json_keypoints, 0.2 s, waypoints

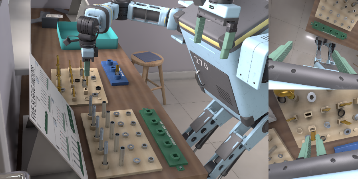R 557 -252 114, 0 0 -100, -20 -98 0, 14. L 368 278 419, 0 0 -100, 0 -100 0, 110. Base. Camera 907 907 689, -40 -79 -47, -91 41 9
{"right": {"points": [556.5, -251.0, 233.7, 560.2, -234.8, 113.7, 553.3, -268.3, 113.8]}, "left": {"points": [367.9, 278.2, 538.6, 368.0, 213.2, 418.6, 367.8, 343.2, 418.6]}, "base": [0.0, 0.0, 0.000]}

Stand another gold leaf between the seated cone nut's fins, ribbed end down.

{"right": {"points": [521.5, -265.4, 272.3, 524.3, -256.4, 152.3, 518.7, -275.6, 152.4]}, "left": {"points": [367.5, 278.1, 538.7, 367.7, 213.1, 418.7, 367.4, 343.1, 418.8]}, "base": [-0.1, 0.0, 0.000]}
